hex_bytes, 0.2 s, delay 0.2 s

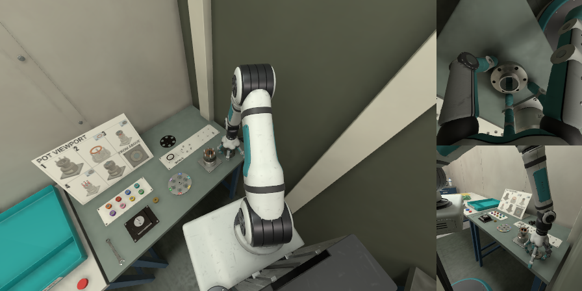R 73 868 598, 0 100 0, -76 0 -65, 78, tips 0 -46 147, 111 -36 131, 27 38 146, -28 38 147, -112 -36 130. Camera 885, 0 80 60, 100 0 0

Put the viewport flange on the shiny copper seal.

8008008008008008008338008008008008008007FE7FC80C8087F1808800800800
